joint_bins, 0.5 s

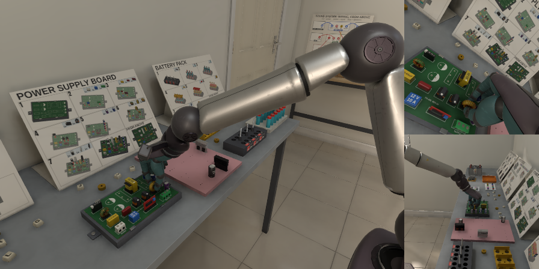R joints 1 33 30 88 -48 35 53, 623 194 827, -2 3 -100, 100 3 -1, 0, tips 15 36 124, 16 56 125, 7 45 63, -10 42 56, -22 42 51. Torso joints 483. Base. Camera 182 514 1251, 58 -68 -45, -76 -65 2

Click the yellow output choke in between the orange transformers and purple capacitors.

128 126 129 128 130 130 127 1 128 128 128 128 128 128 128 128 128 128 128 128 128 128 128 128 128 128 128
